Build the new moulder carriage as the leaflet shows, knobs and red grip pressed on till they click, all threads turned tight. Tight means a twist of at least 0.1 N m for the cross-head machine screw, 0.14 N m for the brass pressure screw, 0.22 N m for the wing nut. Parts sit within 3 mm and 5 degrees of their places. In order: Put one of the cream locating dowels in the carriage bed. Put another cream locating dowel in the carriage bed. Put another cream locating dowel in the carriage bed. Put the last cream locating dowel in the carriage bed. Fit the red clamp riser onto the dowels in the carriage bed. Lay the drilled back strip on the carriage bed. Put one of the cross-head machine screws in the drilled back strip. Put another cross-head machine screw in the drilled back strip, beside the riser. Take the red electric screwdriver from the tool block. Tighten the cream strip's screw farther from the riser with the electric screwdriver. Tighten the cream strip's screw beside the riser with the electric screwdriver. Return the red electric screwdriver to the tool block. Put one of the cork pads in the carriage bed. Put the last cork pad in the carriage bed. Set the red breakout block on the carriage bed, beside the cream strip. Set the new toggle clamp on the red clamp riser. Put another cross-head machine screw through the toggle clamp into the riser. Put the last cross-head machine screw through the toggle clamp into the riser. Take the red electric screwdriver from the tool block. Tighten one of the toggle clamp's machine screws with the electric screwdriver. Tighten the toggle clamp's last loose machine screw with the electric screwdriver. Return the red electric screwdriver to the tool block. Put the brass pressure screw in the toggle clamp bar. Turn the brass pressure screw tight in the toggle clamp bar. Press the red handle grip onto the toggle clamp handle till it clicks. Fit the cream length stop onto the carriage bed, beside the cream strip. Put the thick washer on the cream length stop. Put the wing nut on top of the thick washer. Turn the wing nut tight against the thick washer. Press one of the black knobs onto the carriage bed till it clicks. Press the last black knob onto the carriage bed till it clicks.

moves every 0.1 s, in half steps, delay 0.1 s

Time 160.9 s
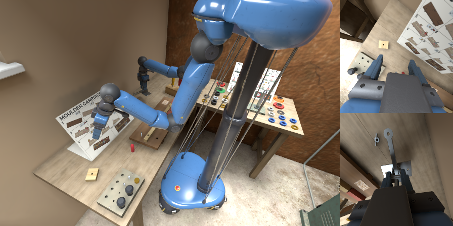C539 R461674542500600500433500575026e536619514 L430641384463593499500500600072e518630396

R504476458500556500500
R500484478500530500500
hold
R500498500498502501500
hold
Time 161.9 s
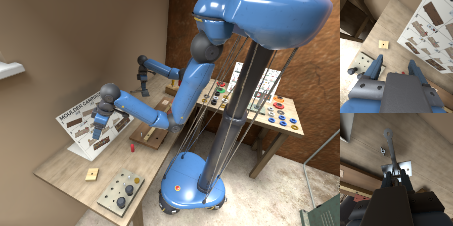C539 R462669532500600500470500596026e539621510 L430641384463593499500500600072e519630395

B458500500
B449500499
B443500499
B440500500
B439500500
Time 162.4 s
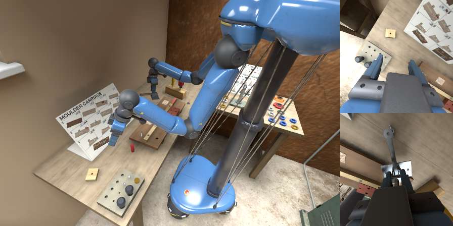C539 R485668523500600500471500596026e561621501 L453641374463593500500500600072e541630386

B441500499
B446500499
B453500500
B462500500
B473500500
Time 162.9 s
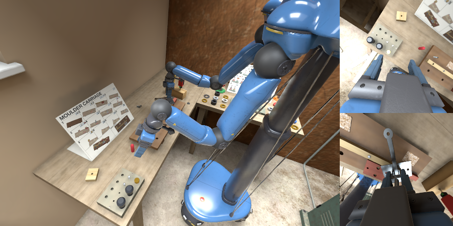C539 R514668511500600500471500596026e590621489 L482641362462593500500500600072e570630374

B486500500
hold
hold
hold
hold
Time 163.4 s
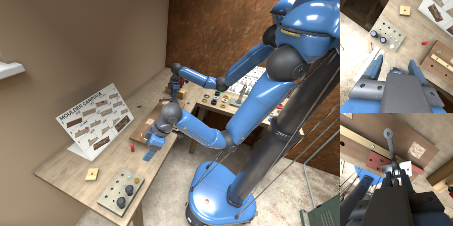C539 R521668508500600500471500596026e597621486 L488641359463593500500500600072e576630371

hold
hold
hold
hold
hold
